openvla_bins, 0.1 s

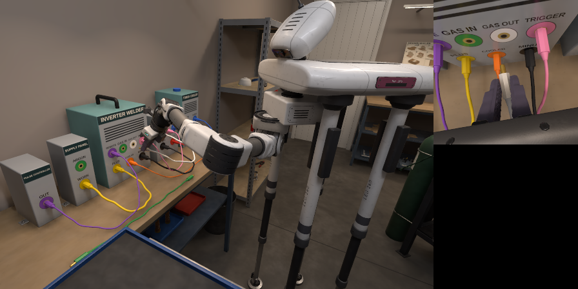R -299 12 976, -55 65 52, 40 -35 85, 14. Base. Camera 558, 3 -92 -39

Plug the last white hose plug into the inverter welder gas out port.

123 125 132 127 135 130 1 128 128 128
